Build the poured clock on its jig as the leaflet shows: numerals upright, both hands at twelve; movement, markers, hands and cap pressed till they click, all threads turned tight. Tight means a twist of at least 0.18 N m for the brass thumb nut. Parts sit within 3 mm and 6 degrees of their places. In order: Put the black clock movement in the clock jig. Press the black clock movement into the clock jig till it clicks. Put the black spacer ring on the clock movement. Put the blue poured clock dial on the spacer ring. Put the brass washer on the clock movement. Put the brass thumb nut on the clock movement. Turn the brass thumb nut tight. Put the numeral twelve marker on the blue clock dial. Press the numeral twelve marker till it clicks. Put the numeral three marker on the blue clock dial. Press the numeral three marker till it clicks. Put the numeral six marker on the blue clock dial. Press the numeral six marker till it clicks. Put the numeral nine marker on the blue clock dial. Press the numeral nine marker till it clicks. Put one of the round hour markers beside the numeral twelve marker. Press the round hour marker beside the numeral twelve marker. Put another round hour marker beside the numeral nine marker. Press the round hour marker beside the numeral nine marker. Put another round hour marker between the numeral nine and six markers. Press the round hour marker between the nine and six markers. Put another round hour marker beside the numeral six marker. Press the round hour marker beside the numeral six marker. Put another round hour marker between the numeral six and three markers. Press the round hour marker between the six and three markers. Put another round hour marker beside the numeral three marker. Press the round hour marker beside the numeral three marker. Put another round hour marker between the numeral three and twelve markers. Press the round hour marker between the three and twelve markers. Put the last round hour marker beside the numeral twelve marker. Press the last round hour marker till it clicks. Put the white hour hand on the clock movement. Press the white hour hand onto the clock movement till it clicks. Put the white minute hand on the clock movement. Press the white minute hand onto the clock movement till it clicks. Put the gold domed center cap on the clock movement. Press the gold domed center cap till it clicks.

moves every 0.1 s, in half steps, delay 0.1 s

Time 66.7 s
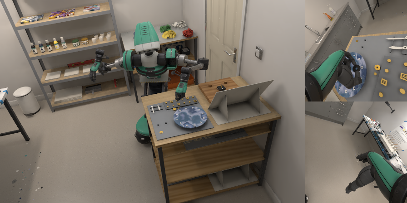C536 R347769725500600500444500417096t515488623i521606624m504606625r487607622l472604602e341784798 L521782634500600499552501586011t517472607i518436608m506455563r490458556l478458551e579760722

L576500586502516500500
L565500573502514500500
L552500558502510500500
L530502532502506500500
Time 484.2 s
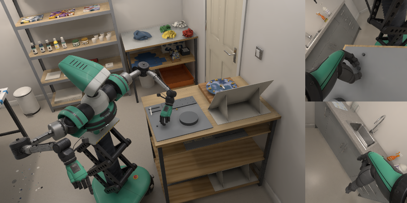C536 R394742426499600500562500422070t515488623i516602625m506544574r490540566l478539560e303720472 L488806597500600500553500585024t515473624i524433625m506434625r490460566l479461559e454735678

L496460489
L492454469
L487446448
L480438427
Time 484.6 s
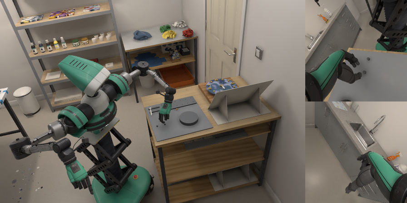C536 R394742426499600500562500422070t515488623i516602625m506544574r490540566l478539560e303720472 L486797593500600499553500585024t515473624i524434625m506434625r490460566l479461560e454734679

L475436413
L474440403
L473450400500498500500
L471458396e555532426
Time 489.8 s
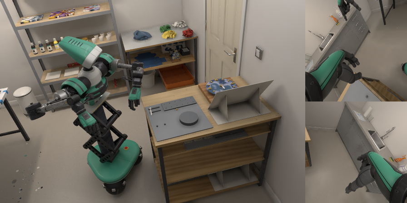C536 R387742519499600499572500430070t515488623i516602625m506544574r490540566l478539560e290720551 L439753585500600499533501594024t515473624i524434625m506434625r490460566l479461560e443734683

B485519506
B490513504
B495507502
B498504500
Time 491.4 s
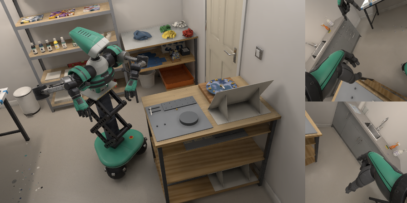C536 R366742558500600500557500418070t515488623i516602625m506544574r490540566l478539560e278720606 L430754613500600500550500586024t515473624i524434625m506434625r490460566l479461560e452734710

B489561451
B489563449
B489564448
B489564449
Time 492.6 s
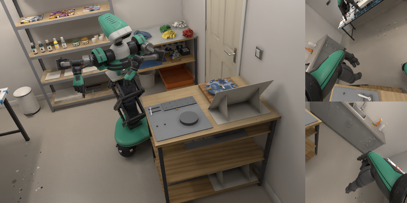C536 R345742629499600500518500402070t515488623i516602625m506544574r490540566l478539560e285720709 L426753653500600500581500558024t515473624i524434625m506434625r490460566l479461560e486734732

B493541466
B493536471
B494531475
B495525480
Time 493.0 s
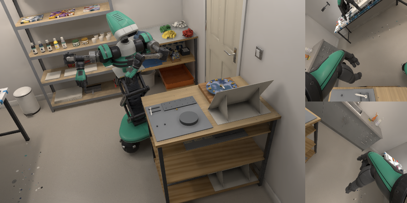C536 R345742645499600500509500400070t515488623i516602625m506544574r490540566l478539560e293720732 L428754661500600500586500550024t515473624i524434625m506434625r490460566l479461560e495734734

B496519484
B497514489
B498508494
B500505497
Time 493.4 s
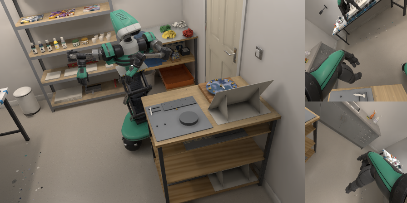C536 R346742653499600500505500400070t515488623i516602625m506544574r490540566l478539560e298720743 L429754665500600500589500546024t515473624i524434625m506434625r490460566l479461560e499734735

B504509496
B509520493
B514531489
B518541485
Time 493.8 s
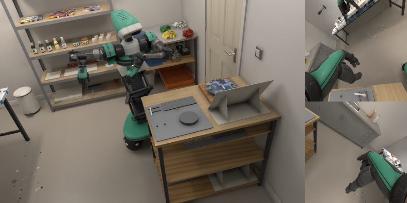C536 R348743653500600500503500400070t515488623i516602625m506544574r490540566l478539560e302720745 L431754664500600500589500545024t515473624i524434625m506434625r490460566l479461560e504734735

B521549482
B523555480
B526559478
B527562477
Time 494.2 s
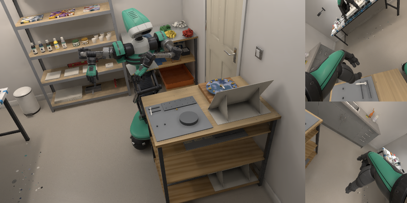C536 R365742657499600500498500400070t515488623i516602625m506544574r490540566l478539560e321720751 L449754664500600500592500540024t515473624i524434625m506434625r490460566l479461560e522734730

B527563477
B526561477
B525557479
B522551481
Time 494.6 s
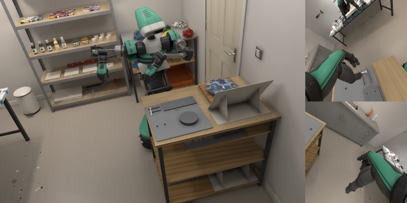C536 R385742660499600500491500400070t515488623i516602625m506544574r490540566l478539560e347720756 L469754661499600500594501534024t515473624i524434625m506434625r490460566l479461560e546734722

B518543484
B514534487
B510524491
B506513495
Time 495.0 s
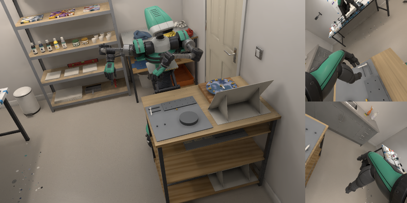C536 R398742661499600500487500401070t515488623i516602625m506544574r490540566l478539560e365720759 L482754658499600500595501530024t515473624i524434625m506434625r490460566l479461560e563734716

hold
hold
hold
hold
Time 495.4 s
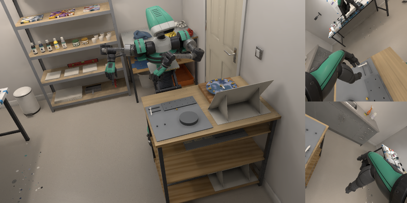C536 R398742661499600500486500401070t515488623i516602625m506544574r490540566l478539560e369720760 L482754658500600500596500529024t515473624i524434625m506434625r490460566l479461560e566734714

hold
hold
hold
hold
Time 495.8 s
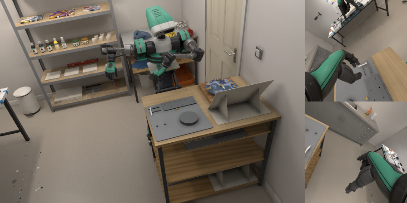C536 R399742661499600500486500401070t515488623i516602625m506544574r490540566l478539560e369720760 L483754658500600500596500529024t515473624i524434625m506434625r490460566l479461560e566734714

hold
R500510500e502502501 L500510500e495526497
R503526499e505508504 L503528499e488556492
R502542496502500501500e506516505 L501546498502500501500e487578490
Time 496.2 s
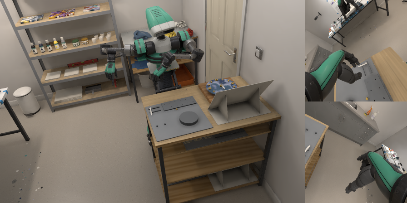C536 R398744661499600500486500401070t515488623i516602625m506544574r490540566l478539560e369720760 L482755658500600500596500529024t515473624i524434625m506434625r490460566l479461560e565735714

R502552496e507520508 L499554497e490582489
R501552498e507524508 L499552497e493574488
R500544500e507528508 L500544500e494564488
R499538502e508528506 L499538502e495558487
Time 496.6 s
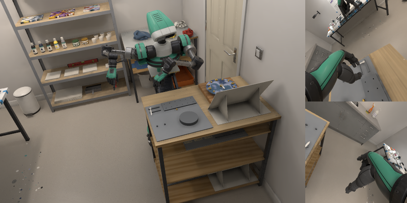C536 R399755660499600501486501401070t515488623i516602625m506544574r490540566l478539560e370724761 L482766657499600501596501529024t515473624i524434625m506434625r490460566l479461560e563752712

R499536502e508530506 L499538502e495558487
R500538500e509532504 L499540502e495560487
R500536500e509532504 L500538500e496558485
R502540501e511534505 L502538501e496560485
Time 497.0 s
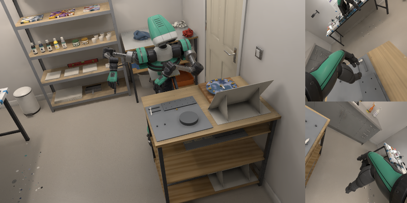C536 R398763660499600501486501401070t515488623i516602625m506544574r490540566l478539560e372730762 L482775657499600500596501529024t515473624i524434625m506434625r490460566l479461560e563765710

R501536503e510534507 L501536503e494562484
R498526504e510536507 L498526504e491556482
R498510504498500499500e508526506 L498510504e489538486
L499498502498500499500e492516494
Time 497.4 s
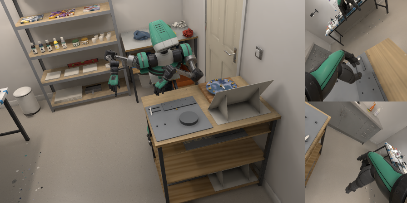C536 R398770661499600501486501401070t515488623i516602625m506544574r490540566l478539560e374737764 L482782658499600500596501530024t515473624i524434625m506434625r490460566l479461560e561777706

hold
hold
hold
hold
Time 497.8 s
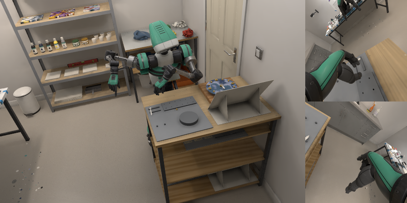C536 R398769661499600500486500401070t515488623i516602625m506544574r490540566l478539560e374738764 L482781658499600499596501530024t515473624i524434625m506434625r490460566l479461560e560779706

Le514486498
Le532464497
Le543446498
R501498503 Le544438501
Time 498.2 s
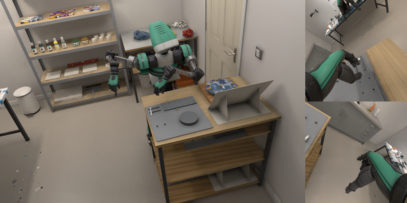C536 R398770661499600500486500401070t515488623i516602625m506544574r490540566l478539560e374739764 L482781658500600499596500529024t515473624i524434625m506434625r490460566l479461560e563776705

L502500501e540436504
R500500500 Le532434506
Le527434508
Le520444509
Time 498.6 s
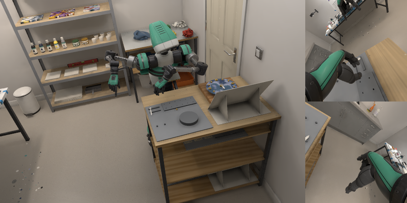C536 R398769661499600500486500401070t515488623i516602625m506544574r490540566l478539560e374739764 L482781658500600500596500529024t515473624i524434625m506434625r490460566l479461560e571763706

hold
hold
hold
hold
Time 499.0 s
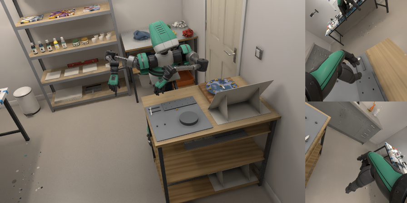C536 R398770661499600500486500401070t515488623i516602625m506544574r490540566l478539560e374739764 L482781658500600500596500529024t515473624i524434625m506434625r490460566l479461560e574755707

hold
Lt500502500i500497501m500501499
Lt500510502i499487503m499510492
Lt500524502i497473502m499521475
Lt500533499i493469498m500520460
Lt500528496i493476495m501511462
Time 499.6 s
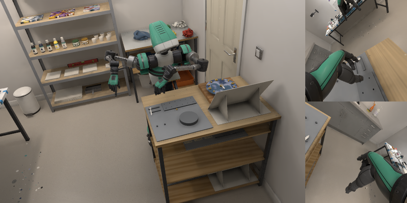C536 R398770661499600500486500401070t515488623i516602625m506544574r490540566l478539560e374739764 L482781658500600500596500529043t515490627i522412628m505451606r490460566l479461560e574755707

Lm501501477
Lt500507498i498495498m500500491
Lm500500497
Lm500500499
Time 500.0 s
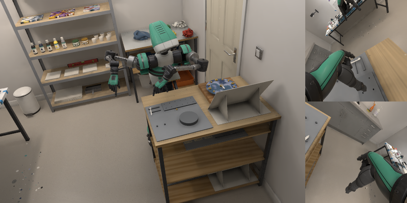C536 R398770661499600500486500401070t515488623i516602625m506544574r490540566l478539560e374739764 L482781658500600500596500529071t515512623i516395624m506457575r490460566l479461560e574755707

hold
hold
L483512490t500494501i500504501
L461526479500502500500t500489502i500512502
L442540473500504500500t500486501i500517497
